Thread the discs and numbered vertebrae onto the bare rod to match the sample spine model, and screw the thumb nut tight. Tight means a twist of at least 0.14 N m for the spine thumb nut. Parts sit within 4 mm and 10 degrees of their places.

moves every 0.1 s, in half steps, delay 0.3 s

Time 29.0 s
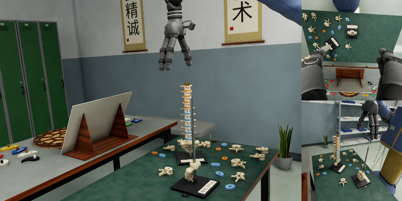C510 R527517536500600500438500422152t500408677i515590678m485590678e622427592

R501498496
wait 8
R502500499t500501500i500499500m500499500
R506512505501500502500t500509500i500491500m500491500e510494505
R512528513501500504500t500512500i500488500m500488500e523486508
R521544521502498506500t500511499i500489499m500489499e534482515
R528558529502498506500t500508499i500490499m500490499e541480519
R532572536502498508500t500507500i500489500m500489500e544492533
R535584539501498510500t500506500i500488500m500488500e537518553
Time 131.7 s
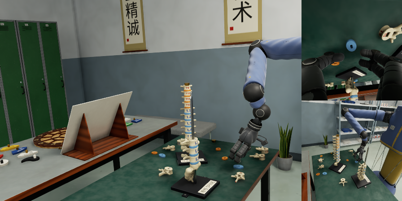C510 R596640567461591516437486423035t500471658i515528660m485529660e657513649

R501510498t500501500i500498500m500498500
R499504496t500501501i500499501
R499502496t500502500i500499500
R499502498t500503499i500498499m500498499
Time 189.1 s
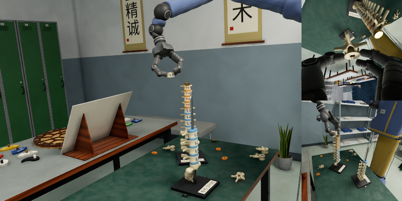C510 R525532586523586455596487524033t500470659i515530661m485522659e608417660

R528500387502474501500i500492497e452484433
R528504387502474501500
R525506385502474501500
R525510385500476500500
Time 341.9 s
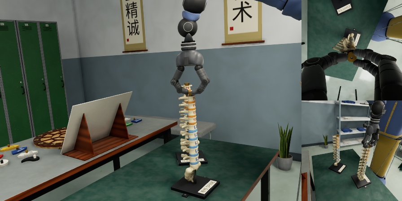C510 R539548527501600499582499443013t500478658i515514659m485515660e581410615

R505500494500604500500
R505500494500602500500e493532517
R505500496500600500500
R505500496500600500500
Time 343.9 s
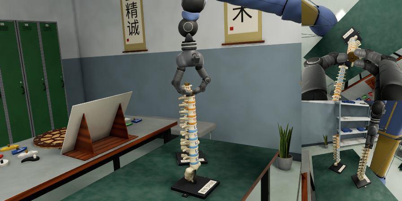C510 R539547527500600500401500483015t500479659i515515660m485516661e578423622

R501498496500414500500t500494500i500509500e507474488
R501498498500404500500t500498500i500506500m500504500
R501496498500398500500t500501500
R501496498500396500500e508472485
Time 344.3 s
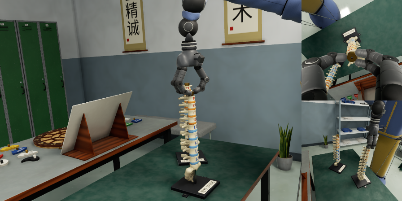C510 R539548527500600499415500447025t500474658i515521660m485522660e579419620

R501498498500396500500
R501498498501398502500e509468481
R501498498501398502500
R499496498500396500500e508470479
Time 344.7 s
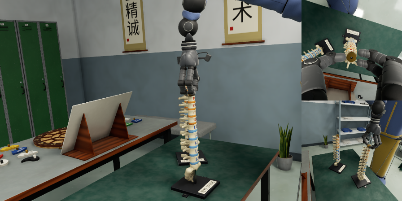C510 R539548527500600500473500404029t500474658i515525660m485525660e581413616

R501498498500396500500
R499496496500398500500e508470477
R501498498500398500500
R501496496501396502500e509470474
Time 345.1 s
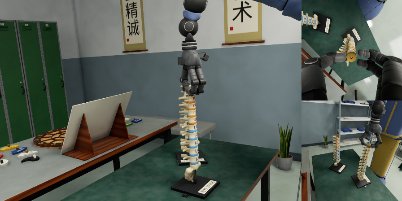C510 R539548527500600499546499411029t500474658i515525660m485525660e583406612

R501498498501396502500
R501496498500398500500e510470472
R501498498500398500500
R501498498500396500500
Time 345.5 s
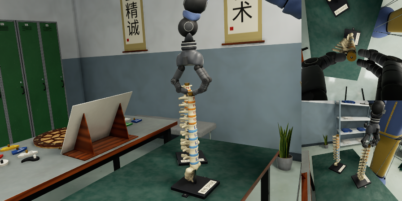C510 R539547527500600499594500467029t500474658i515525660m485525660e585399607

R501498498500396500500e511472467
R501498498501396502500
R501496496501398502500
R501498498500398500500e510474465
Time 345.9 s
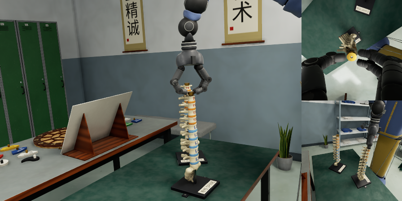C510 R539548527501600499592500540029t500474658i515525660m485525660e587392601

R501498498500398500500
R501496498500396500500
R501498498500396500500e511478461
R499496498500396500500
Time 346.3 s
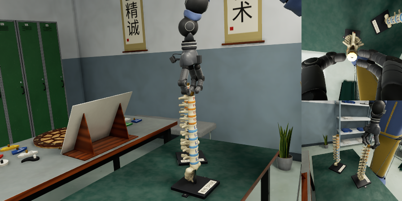C510 R539548527500600500541500591029t500474658i515525660m485525660e590386593

R501498498501398502500
R501496496501398502500e512480459
R501498498500398500500
R501498498502408499500e500498487
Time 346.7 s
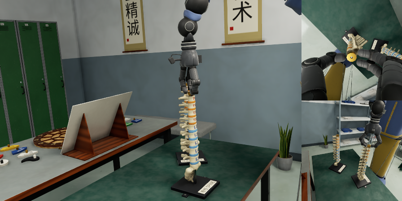C510 R539547527500600500467501594029t500474658i515525660m485525660e593380585

R501498498500424500500e483522534
R501498498500452500500e481526546
R501498502500480500500
hold
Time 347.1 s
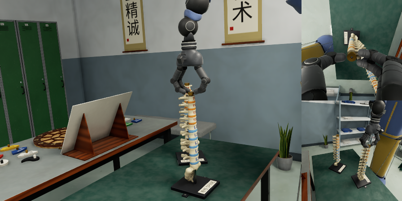C510 R539547527500600500414500552029t500474658i515525660m485525660e594379582

R503498495
hold
hold
R502500499500502500500t500506500i500495500m500495500
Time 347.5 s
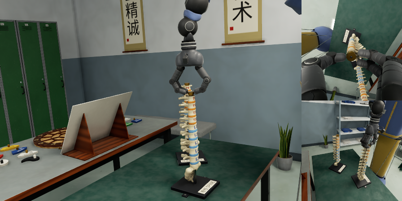C510 R539547527500600499408500538029t500474658i515525660m485525660e593380585

R504500499500504500500
R504500499500506500500m500495500
R501498498500508500500t500498500i500495500m500495500
R501498498502510499500i500495500m500495500
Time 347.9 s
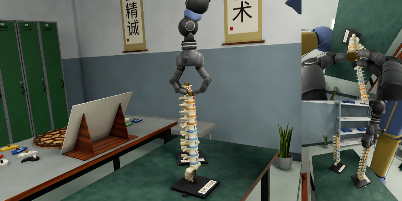C510 R539548527500600500408500539024t500476658i515523660m485523660e593381586

R501498498502514499500m500495500
R501500496500522500500i500501500m500495500
R501500496500532500500t500503499i500499499m500499499
R503498497500552500500t500506498i500497499m500497498
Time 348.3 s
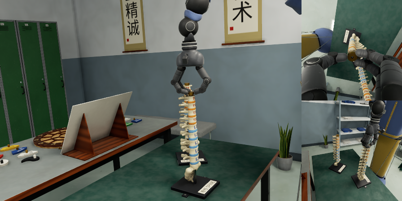C510 R539548527500600500411500545019t500476659i515518660m485517660e593381586

R503498497500572500500t500509496i500494497m500495496
R503498497500588500500i500493497m500494496e485528534
R501498498500598500500t500508497i500492497m500493497
R501498498500602500500m500493497e486532536
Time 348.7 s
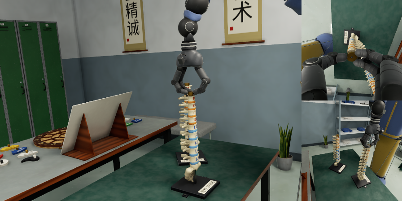C510 R539548527500600500428501569016t500478658i515517660m485516660e591385591

R503498497500604500500
R503498497500604500500
R503498497502604499500e484534530
R503498497502604499500
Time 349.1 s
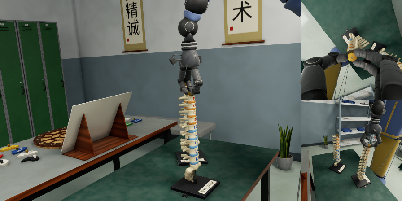C510 R539548527500600499490501599014t500479658i515516660m485515660e588391599

R503498497502604499500e485534527
R504498499500604500500
R504498499500604500500e485536527
R506500498500604500500
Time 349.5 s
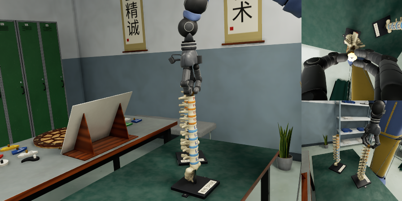C510 R539548527501600500561500579014t500479658i515516660m485515660e585397605

R505500496502604499500e486534521
R505498496502604499500
R505498496502604499500e487536521
R505500496500604500500
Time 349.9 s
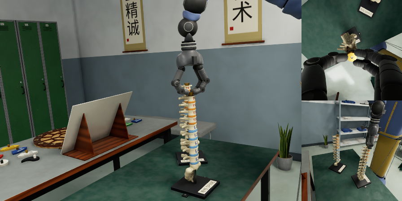C510 R539548527500600499599500516014t500478658i515515660m485514660e583404611

R505500496500604500500e489536520
R505500496500604500500
R505498496502602499500e488534516
R505500496500600500500
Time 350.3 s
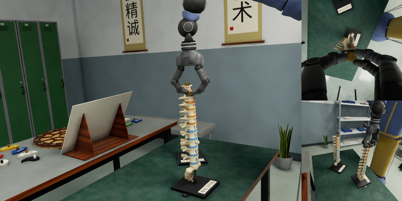C510 R539548527500600499583499444014t500478658i515515660m485514660e581411616

R505500496500600500500e492530515
R505500496500600500500
R505500494502600499500
R505500494500600500500e491532513
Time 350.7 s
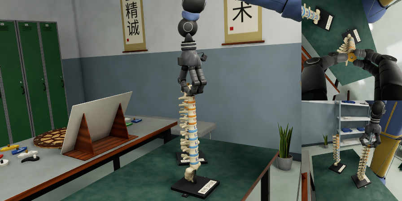C510 R539548527500600499524499403013t500479658i515515660m485514660e579418619

R505500494500598500500
R505498494500598500500
R505500494500598500500
R505500494500596500500e497514503
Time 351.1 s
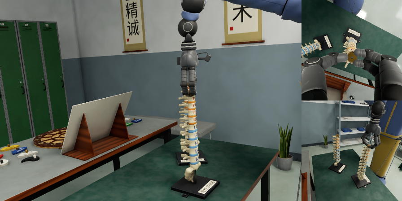C510 R539548527501600499453500412013t500479658i515515660m485515660e578423622

R505498494502584499500e503480491
R505498494502564501500
R503498495501534502500e500498500
hold
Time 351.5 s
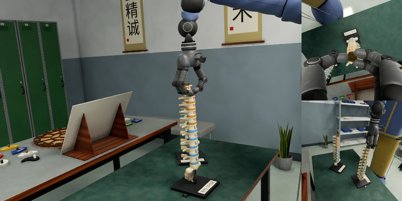C510 R539548527501600499407501462013t500480658i515515660m485515660e577425622

R503500495500500500500
Rt500506497m500494498
R503498495t500504498i500496498m500496499
R501498496t500501500i500499500m500499500
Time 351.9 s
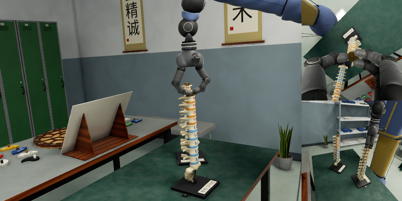C510 R539548527500600500401500484013t500480658i515516660m485515660e577425622

R501496496501492502500t500499500i500501500m500501500
R501496496501484502500t500498500i500502500m500502500
R501498496500470500500t500497499i500503499m500504499
R501498496500448500500t500495499i500507499m500507499e503490497
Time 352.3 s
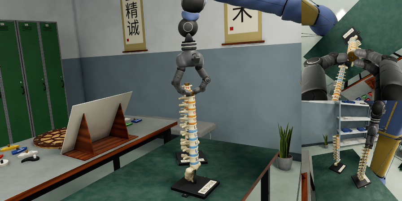C510 R539547527500600500402500482015t500479659i515516660m485516660e577424622

R501498496500428500500t500495500i500507500m500508499
R501498498500412500500t500498500m500506500e507474489
R501496498500402500500t500500501m500502501
R501496498500398500500e509470487
